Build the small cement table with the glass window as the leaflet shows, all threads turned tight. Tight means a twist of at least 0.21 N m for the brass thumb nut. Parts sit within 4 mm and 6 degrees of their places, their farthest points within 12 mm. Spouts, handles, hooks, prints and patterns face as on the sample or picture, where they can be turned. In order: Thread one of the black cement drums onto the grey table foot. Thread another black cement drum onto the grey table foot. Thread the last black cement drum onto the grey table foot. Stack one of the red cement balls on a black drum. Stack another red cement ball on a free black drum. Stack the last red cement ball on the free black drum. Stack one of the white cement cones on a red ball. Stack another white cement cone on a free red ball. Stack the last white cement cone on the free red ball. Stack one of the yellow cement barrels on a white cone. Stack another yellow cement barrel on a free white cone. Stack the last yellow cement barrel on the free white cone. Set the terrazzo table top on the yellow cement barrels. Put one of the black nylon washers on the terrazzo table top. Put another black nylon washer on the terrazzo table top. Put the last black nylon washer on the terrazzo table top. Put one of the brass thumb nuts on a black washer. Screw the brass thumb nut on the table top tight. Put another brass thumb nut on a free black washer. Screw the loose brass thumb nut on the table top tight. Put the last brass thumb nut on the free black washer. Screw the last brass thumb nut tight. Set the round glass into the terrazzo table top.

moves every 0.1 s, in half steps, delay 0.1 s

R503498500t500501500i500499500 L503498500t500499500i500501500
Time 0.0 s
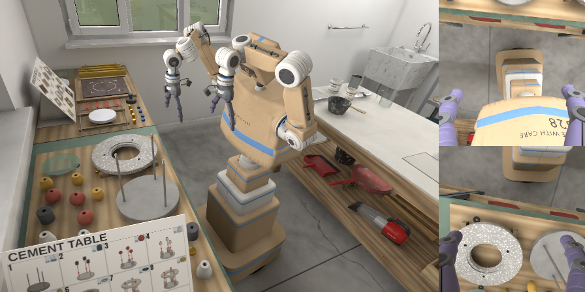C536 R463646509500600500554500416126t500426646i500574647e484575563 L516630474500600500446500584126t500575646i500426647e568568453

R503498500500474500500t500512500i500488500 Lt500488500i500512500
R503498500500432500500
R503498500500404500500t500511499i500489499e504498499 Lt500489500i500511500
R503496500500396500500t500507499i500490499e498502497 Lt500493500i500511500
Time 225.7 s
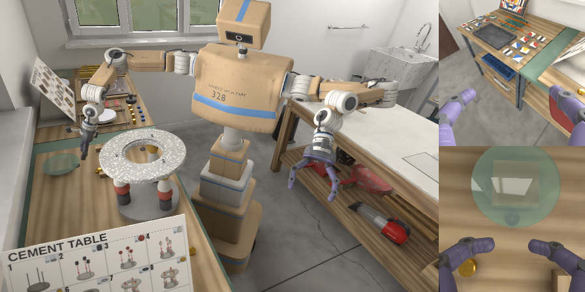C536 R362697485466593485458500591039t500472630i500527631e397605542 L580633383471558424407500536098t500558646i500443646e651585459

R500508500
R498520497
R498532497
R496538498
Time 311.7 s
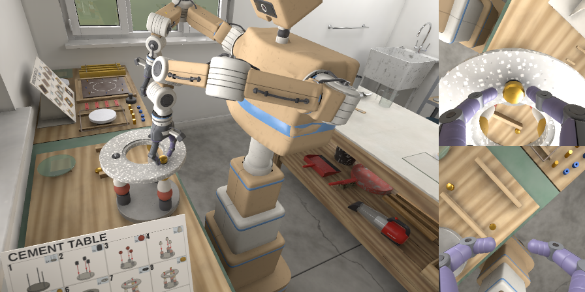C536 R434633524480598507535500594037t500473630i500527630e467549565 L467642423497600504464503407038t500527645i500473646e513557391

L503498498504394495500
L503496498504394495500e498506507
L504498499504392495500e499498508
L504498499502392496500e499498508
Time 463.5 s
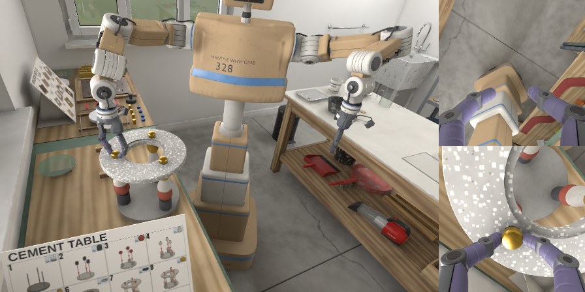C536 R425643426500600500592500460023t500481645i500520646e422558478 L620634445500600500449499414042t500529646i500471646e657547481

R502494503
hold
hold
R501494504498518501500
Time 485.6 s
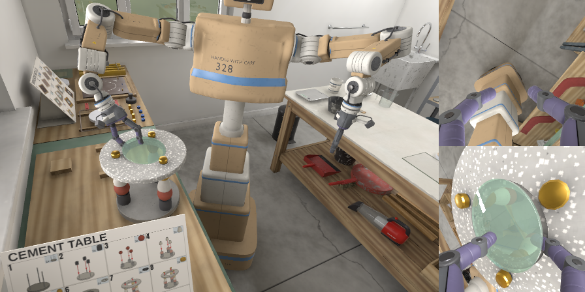C536 R438641438552585488417553519043t500471646i500531647e401557501 L620634445500600500449499414042t500529646i500471646e657547481

R482494506
R482494506i500499500
R483496508e497506502
R482498509e497510502
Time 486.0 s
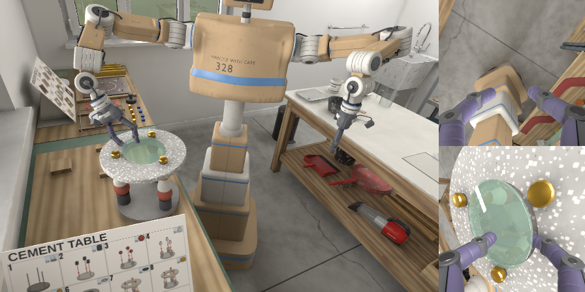C536 R433641439552585488418553519040t500471646i500528647e400558502 L620634445500600500449499414042t500529646i500471646e657547481

R483498508e499510498
R485498506e499506498
R486498505e499504498
R486498505i500501500e499504498
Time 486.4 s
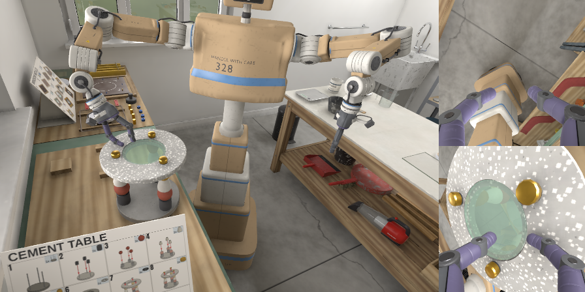C536 R430641440552585488418553519039t500471646i500527647e400559503 L620634445500600500449499414042t500529646i500471646e657548481

R492496503e501508494
Ri500502500
R504498502i500501500
R511498502
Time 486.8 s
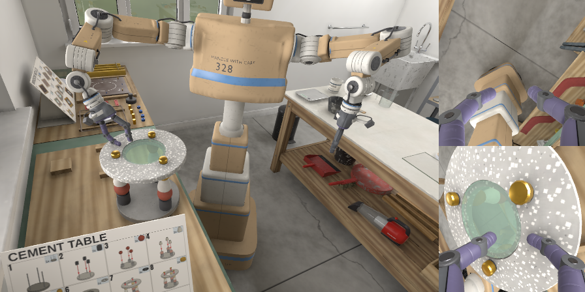C536 R428641440552585488418553519040t500471646i500528647e399560503 L620634445500600500449499414042t500529646i500471646e657547481

R516498501e501508494
R517498500e502510493
R516498498e503510490
R516498498i500501500
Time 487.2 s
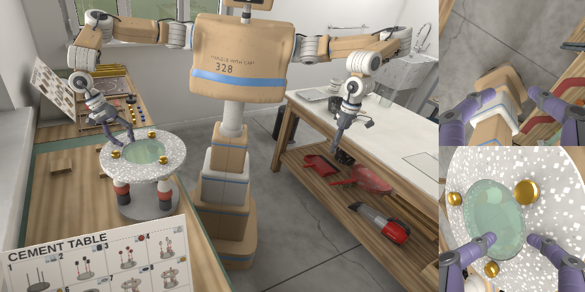C536 R431641440552585488417553519040t500471646i500528647e399562503 L620634445500600500449499414042t500529646i500471646e657547481

R514498499
R511498502
hold
R504498502
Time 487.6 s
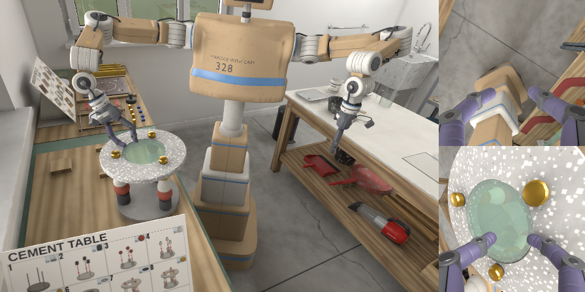C536 R434641439552585488418553519040t500471646i500528646e399562502 L620634445500600500449499414042t500529646i500471646e657547481

hold
hold
R497486502
R491472504
R479452508
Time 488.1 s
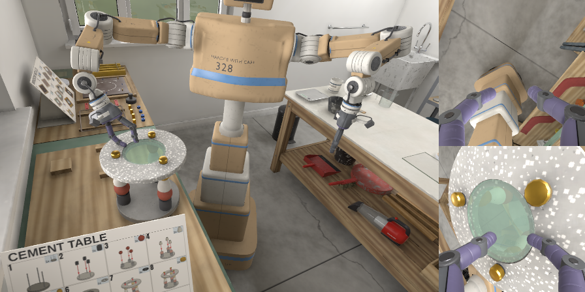C536 R433639439552585488418553519040t500471646i500528646e399561503 L620634445500600500449499414042t500529646i500471646e657547481

R467436512
R449428515
R436428518
R433434517
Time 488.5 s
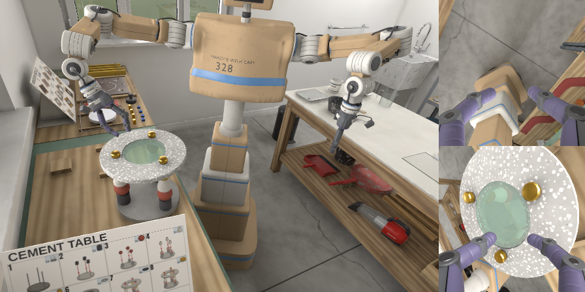C536 R424627442552584487418554519040t500471646i500528646e399555506 L620634445500600500449499414042t500529646i500471646e657547481

R440444517
R457458512
R472472509
R488486507e515484486
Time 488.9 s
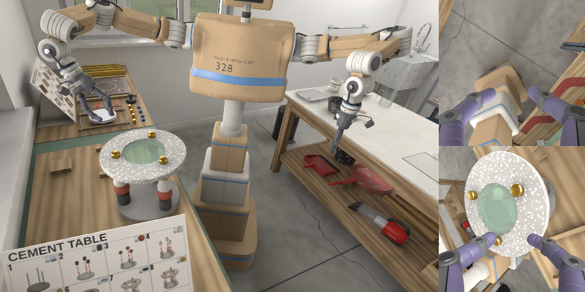C536 R413617444552584487418554519040t500471646i500528646e403549503 L620634445500600500449500414042t500529646i500471646e657547481

R498494504
hold
hold
hold
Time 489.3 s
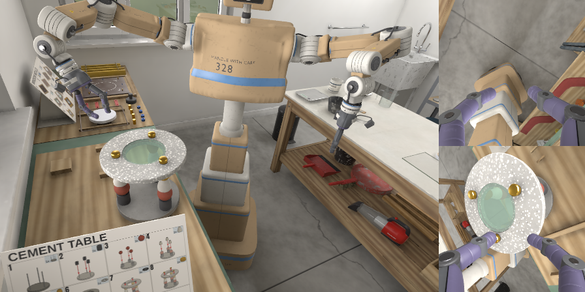C536 R412616444552585488418553519040t500471646i500528646e403547503 L620634445500600500449499414042t500529646i500471646e657547481

hold
hold
hold
hold
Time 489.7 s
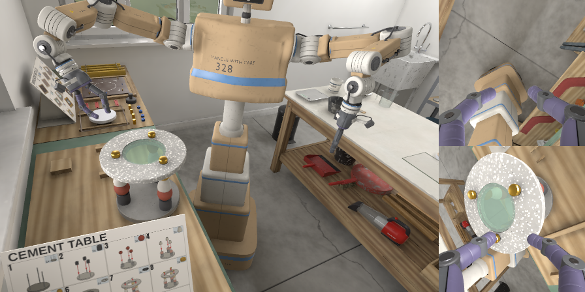C536 R412616444552585488418553519040t500471646i500528646e403547503 L620634445500600500449499414042t500529646i500471646e657547481

hold
hold
hold
hold
